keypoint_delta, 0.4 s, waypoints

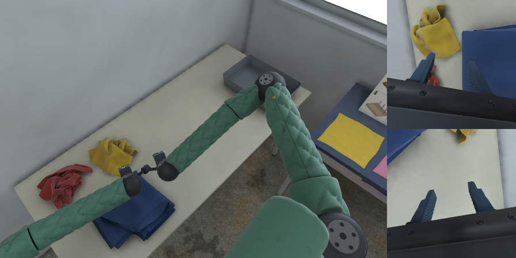R -169 1082 601, -31 74 60, -33 -67 66, 60. L -304 1077 531, -31 75 59, 34 66 -67, 60. Base. Camera 1219, 0 81 59, 100 1 0

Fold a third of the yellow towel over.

R484466507501509470547529497 L438458513518512469518531484 B500500500
